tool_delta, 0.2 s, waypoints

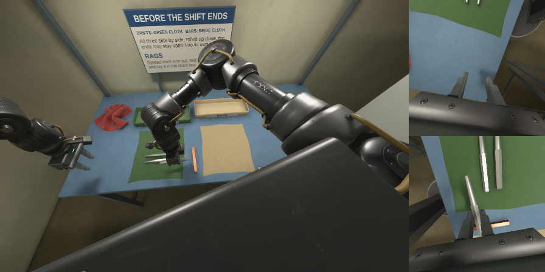R -128 596 249, 0 100 0, -18 0 98, 15. L -475 528 209, 0 100 0, 10 0 -100, 40. Base. Head -23 57. Camera 668, 0 84 54, 100 0 0

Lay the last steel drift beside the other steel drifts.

R531502506500500505492 L501500500 E501500
